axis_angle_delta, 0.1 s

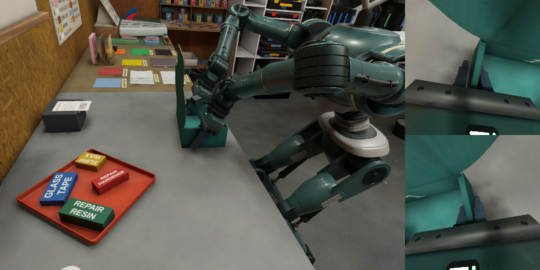R 531 -96 22, 50 5 -87, 6 -100 -2, 9. L 514 119 20, 48 8 -87, 10 -99 -4, 20. Base. Camera 575 746 460, -11 -83 -54, -99 8 9

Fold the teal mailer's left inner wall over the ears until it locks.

right position: -0.1 0.1 -0.7; rotation: 0.44 -0.84 -0.32 1.6; gripper: 4.0
left position: -0.1 -0.1 -1.8; rotation: 0.59 -0.72 0.37 2.7; gripper: 4.1
base: 0.0 0.0 0.0
